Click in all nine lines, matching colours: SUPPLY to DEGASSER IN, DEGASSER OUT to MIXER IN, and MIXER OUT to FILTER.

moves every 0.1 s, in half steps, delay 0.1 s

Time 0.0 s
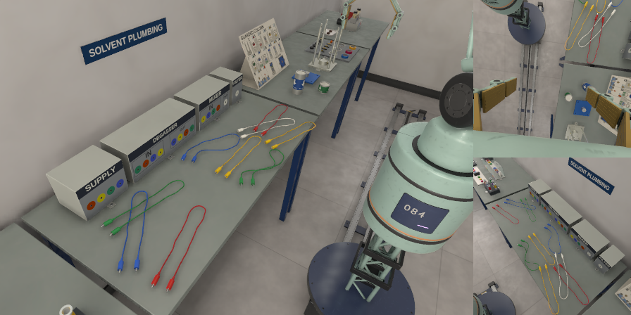C540 R642605586500600500415500553176e652446496

hold
R500504500
R500510500e500510500
R500522500e499522498
R500532500e499534498
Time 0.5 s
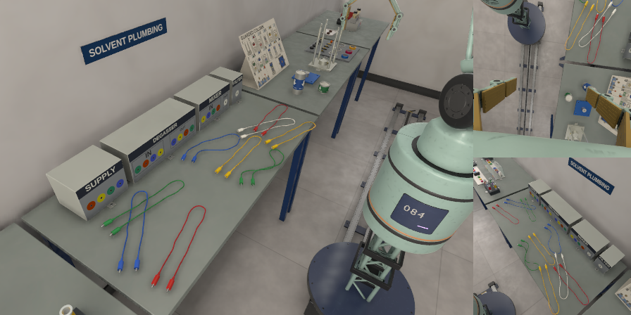C540 R642608586500600500415500553176e652448496

R500538500e500540500
R500546500e499544503
R500552500e500544504
R500550500e500544504
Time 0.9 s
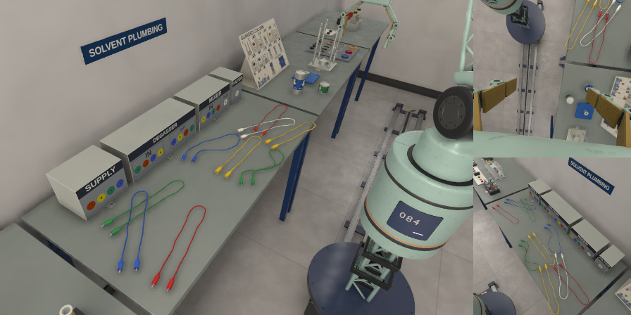C540 R642618586500600500415500553176e652458497

R500544500e500542500
R500540500e499540498
R500538500e501538497
R500538500e500538500
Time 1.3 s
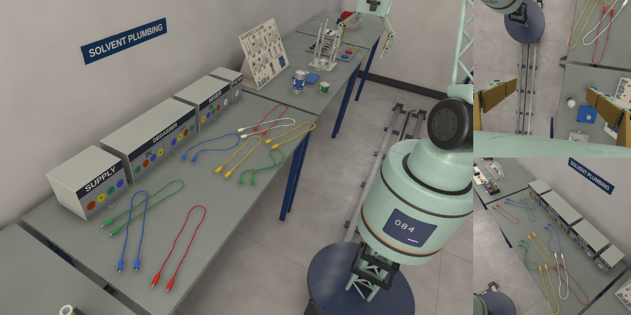C540 R642628586500600500415500553176e652467497

R500538500e500538500
R500536500e499538498
R500538500e500540500
R500538500e499540498
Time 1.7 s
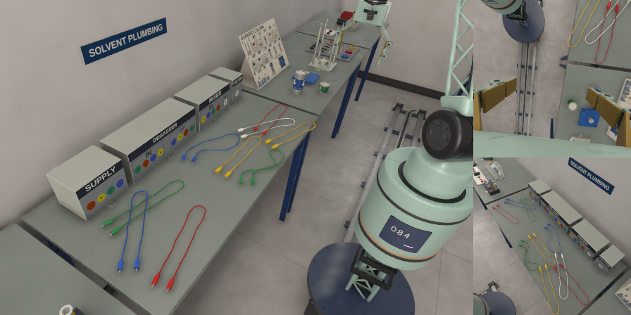C540 R642636586500600500415500553176e652475497

R500540500e499540498
R500540500e500540500
R500538500e500540500
R500540500e500540500
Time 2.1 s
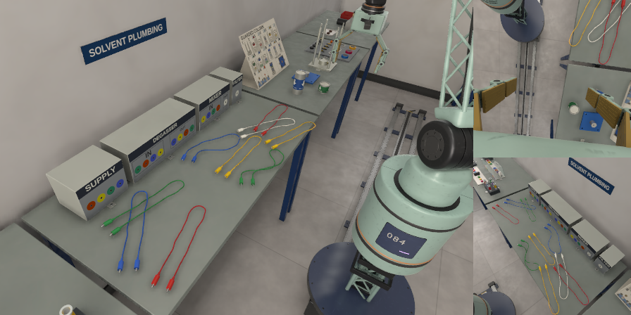C540 R642645586500600500415500553176e652484497

R500540500e500540500
R500542500e500540500
R500540500e500540500
R500536500e501538497
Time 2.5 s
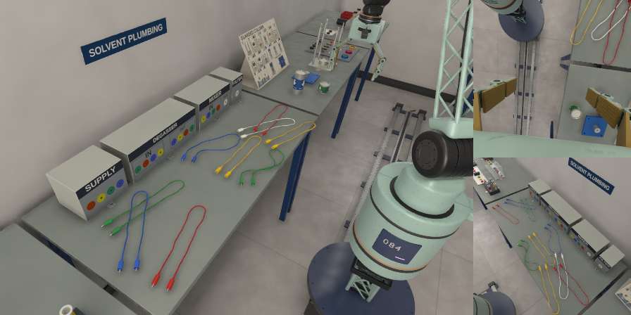C540 R642654586500600500415500553176e652493497

R500530500e500538496
R500522500e501532493
R500512500e500516496
hold
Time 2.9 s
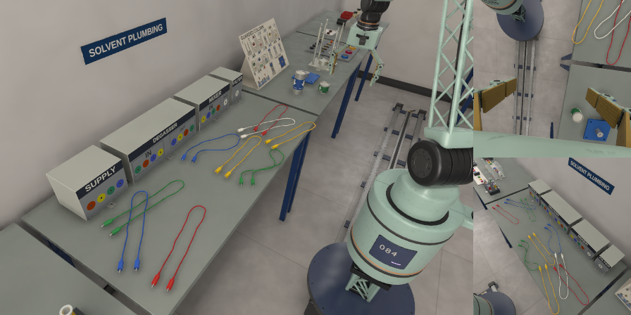C540 R642659586500600500415500553176e652500495

hold
R500502500
hold
R500500500500500500460
R496502497500500500460
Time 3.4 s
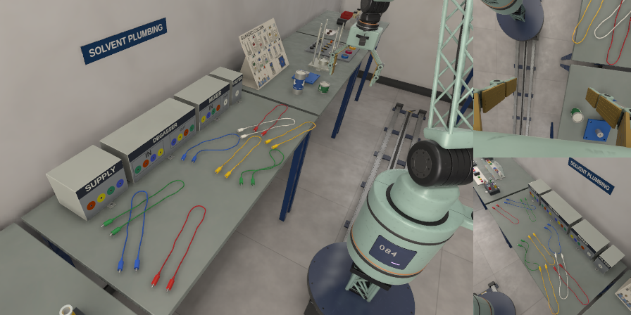C540 R642659586500600500415500553176e652499496

R489504496500500500460
R468508488500498500460
R443514478500498500460
R419520469500498500460
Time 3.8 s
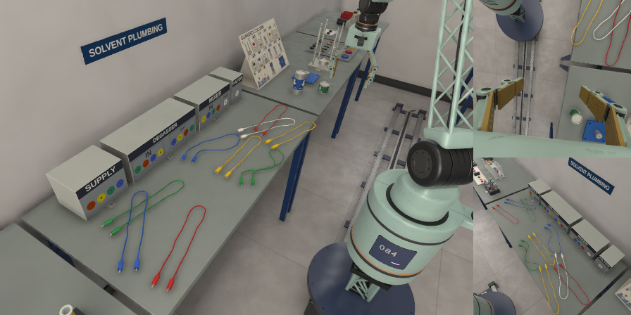C540 R637660584500600500415500552134e649499495

R406524465500498500460
R400526461500496500460
R399526459499496503460
R399526459500496504460
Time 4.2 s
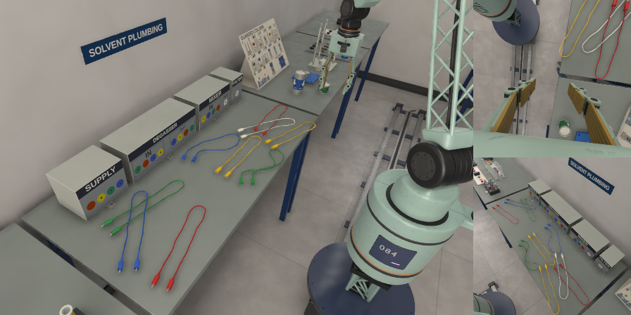C540 R617666576502600500414502550077e638500494

R398526462500496504460
R398526462
R398526462497498504500
R399526459498496505500
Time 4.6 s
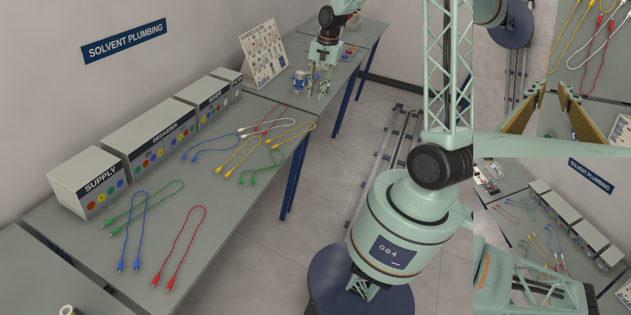C540 R594671568502600501413502549030e626502493

R397526460
R399524459500498504500
R398526462498496505500
R398526462498496505500
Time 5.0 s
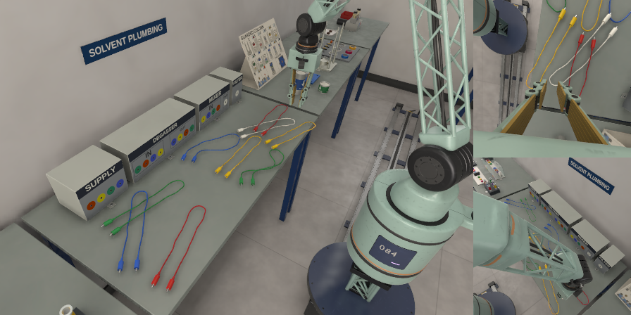C540 R572677559502600501412501547030e612506492

R398526462498496505500
R397526460
R398526462500498504500
R403524464500496504500
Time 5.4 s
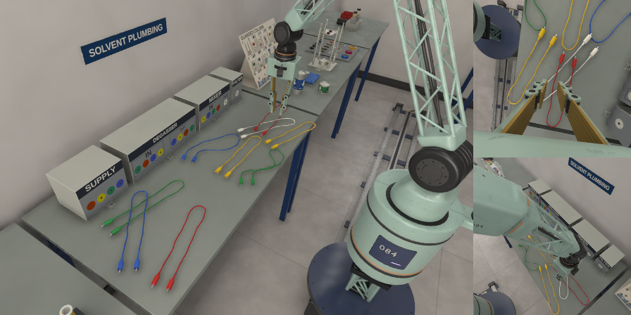C540 R550683550502600500410501545030e598511491

R414522467
R439516478498498505500
R468508488
R488502497
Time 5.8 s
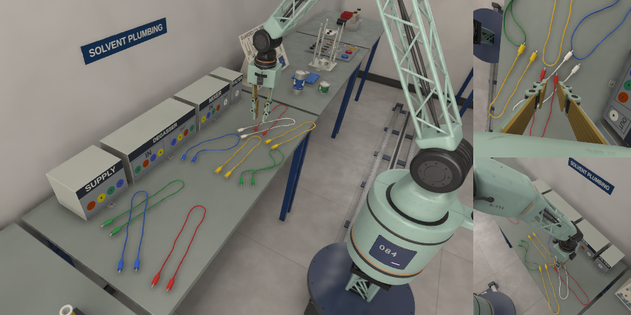C540 R534687544502600501410502543030e589514490

R493500499
hold
hold
R499508503
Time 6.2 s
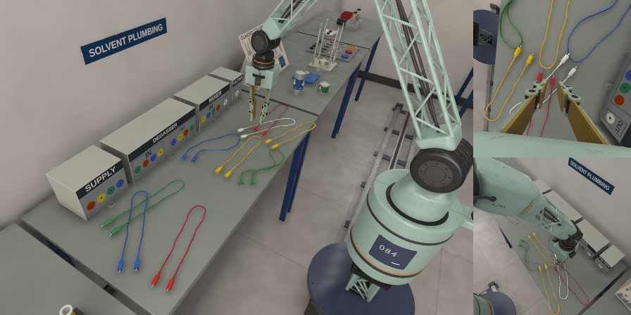C540 R532687543500600500410500543030e590514490

R501520506
R501534511
R501544511
R498546510
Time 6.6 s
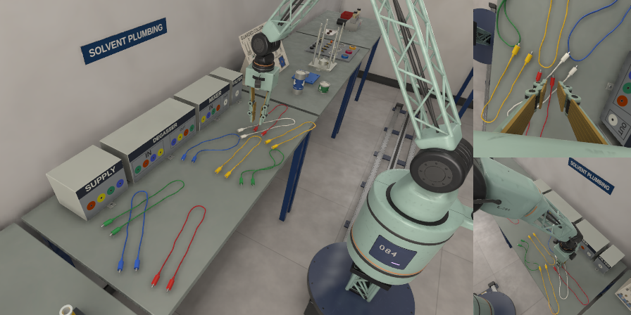C540 R532693545500600500409500543030e586518494

R501540506
R502526504
R500512500
hold
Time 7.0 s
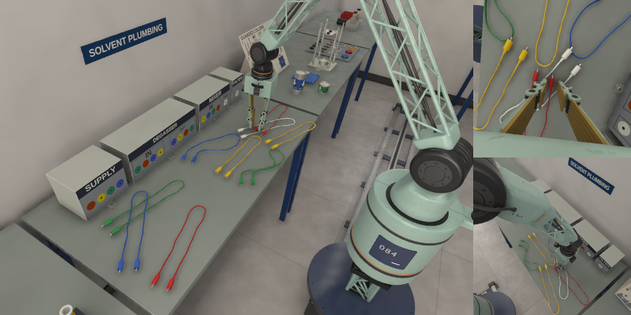C540 R532700546500600500410500543030e584522497

R500502500
R500500500500498500500
R500500500500498500490
R500500500500500500490
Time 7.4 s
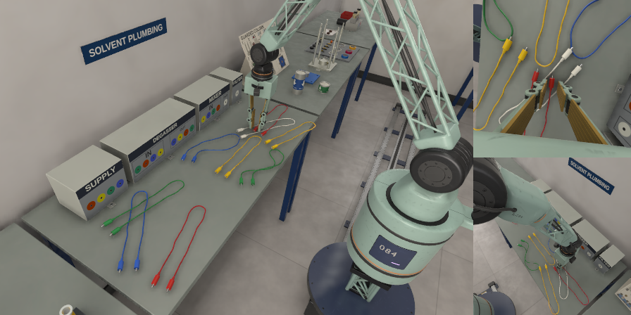C540 R532700546500600500409500542030e584522497

R500500500500500500490
R500502500500500500473
hold
R500500500
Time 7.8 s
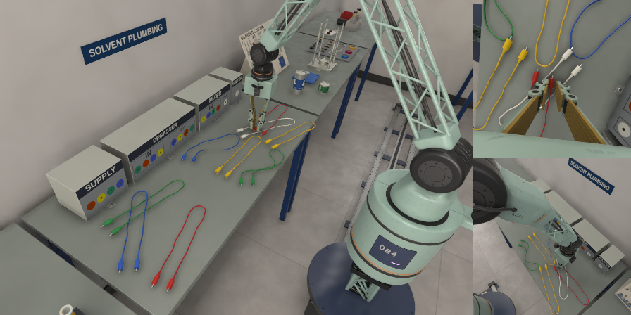C540 R532700546500600500409500542020e584522497

hold
hold
hold
hold
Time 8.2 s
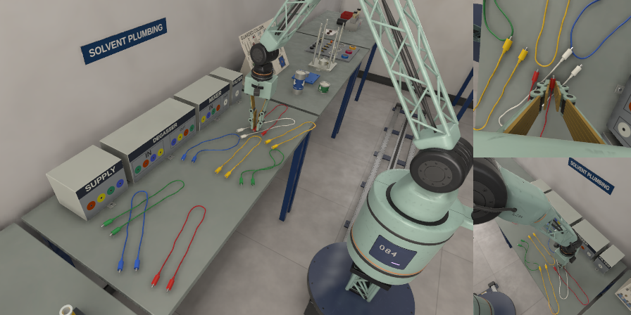C540 R532700546500600500409500542012e584522497

hold
hold
R500494500
R500484500
R500462500
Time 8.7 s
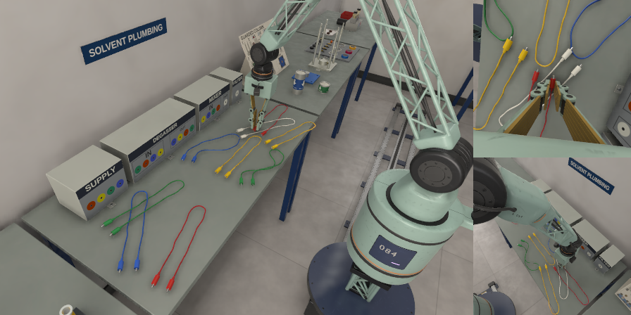C540 R532699546500600500409500542012e584521496

R500444500500502500500
R496436502500508500500
R487442506499518498500
R476458511499536498500
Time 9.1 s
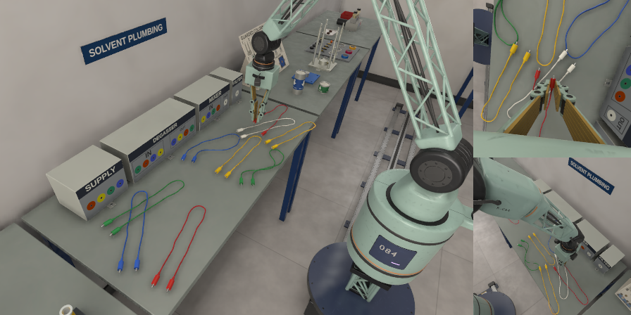C540 R531686547499600501412499548012e590515491

R467480515499552498500
R460494519500560500500
R458500520501564502500
R458500520501566502500
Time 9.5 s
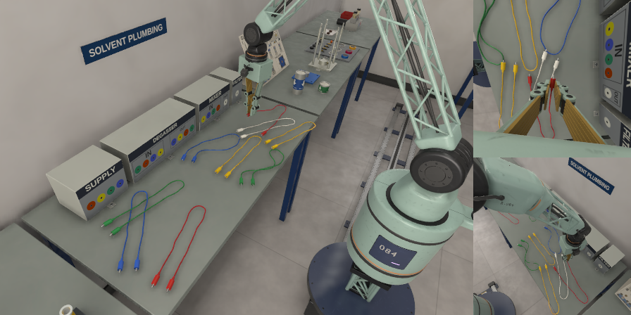C540 R523683550501600500442501581012e586518492

R458500520501566502500
R458500520501568502500
R458502520501568502500
R458500520501566502500
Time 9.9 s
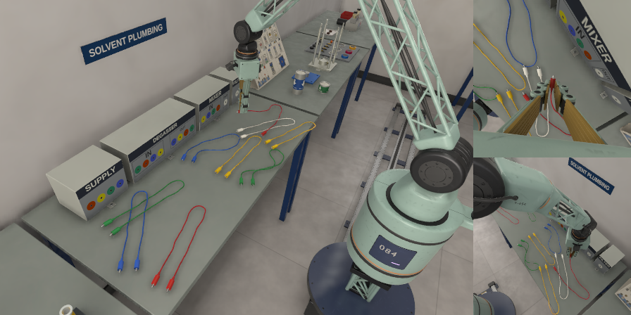C540 R514683555501600500491500600012e581522495

R460502519501566502500
R460500519501564502500
R462500518501560502500
R463508520501546502500
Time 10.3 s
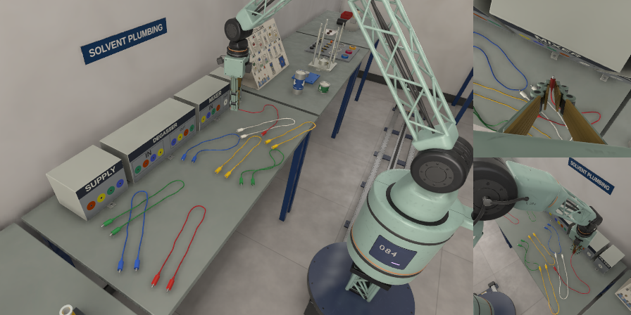C540 R505683559501600499539500592012e575527497

R465516519503530501500
R465526519503516501500
R467530520501506502500
R476522515
